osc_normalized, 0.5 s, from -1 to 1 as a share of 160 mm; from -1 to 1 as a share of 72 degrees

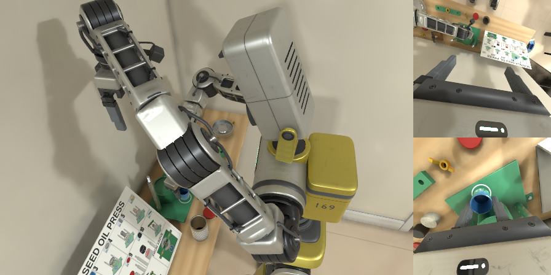R 393 -66 58, 0 0 -100, 30 95 0, 43. L 399 59 603, 0 0 -100, 0 100 0, 110. Base. Camera 79 511 1049, 21 -64 -74, -97 -24 -7

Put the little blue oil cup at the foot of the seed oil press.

[0.001, -0.001, -0.087, 0.000, 0.000, 0.000, 0.28, 0.000, 0.000, 0.000, 0.000, 0.000, 0.000, -1.00, 0.000, 0.000, 0.000]
